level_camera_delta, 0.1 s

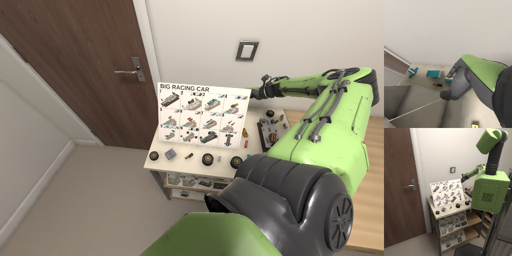R 228 516 579, -77 61 -19, 1 32 95, 27, tips 15 18 125, 15 76 125, 6 44 74, -10 40 66. Base. Head -38 52. Camera 650, 0 79 61, 100 0 0

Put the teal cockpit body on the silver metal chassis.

R500524501500499501500t500500500i500500500m500500500r500500500 B500500500
